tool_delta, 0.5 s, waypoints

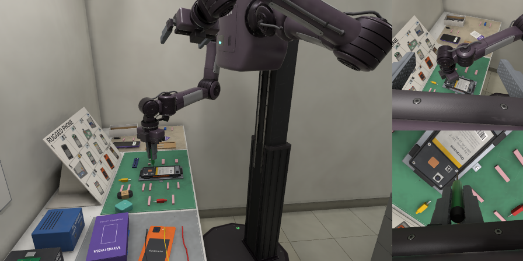R -184 452 949, 0 100 0, 83 0 -55, 14. L -39 5 793, -42 45 79, 90 13 41, 110. Base. Camera 562, 0 34 94, 100 0 0

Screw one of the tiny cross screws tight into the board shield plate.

R503501498500499383486 L500500500500500500500 B500500500
